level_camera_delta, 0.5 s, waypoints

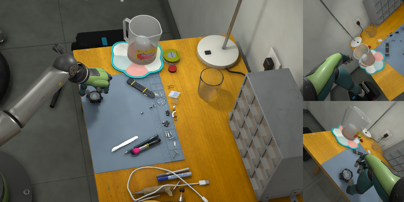R -72 1343 1039, 0 100 0, 86 0 51, 27, tips 17 18 109, 16 77 112, 6 43 77, -10 40 66, -21 39 59. L -59 1151 1284, 0 100 0, -100 0 -9, 96, tips 15 12 123, 21 -106 124, 4 -106 125, -13 -107 122, -28 -104 102. Camera 2131, 7 80 60, 100 -9 0

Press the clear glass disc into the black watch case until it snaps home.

R500500500500500500569t499470514i507528513m500561549l500500500 L500500500
